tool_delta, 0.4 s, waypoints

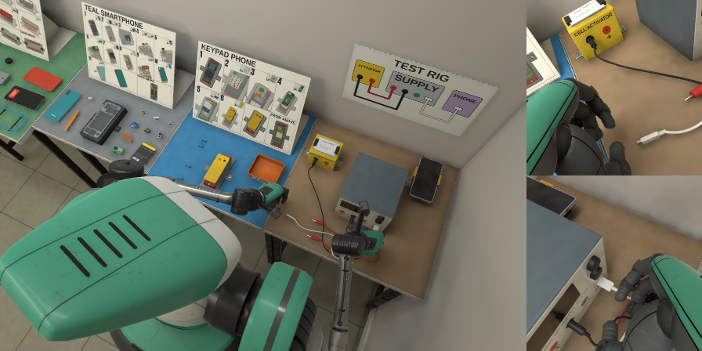R 260 1076 351, -10 82 56, 94 26 -20, 13, tips 18 27 106, 17 67 107, 6 44 74, -10 40 66, -22 39 58. L 16 1134 447, 24 96 -15, -53 0 -85, 7, tips 18 -31 107, 18 -63 108, 6 -43 75, -10 -40 66, -22 -39 60. Base. Camera 1988, -3 89 45, 100 4 0

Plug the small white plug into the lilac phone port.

R500500500500500500499t499500501i500500500m500500499r500500500l501500501 L504500518500497500501t500501500i500500501m500500500r500500501l500500500 B500500500
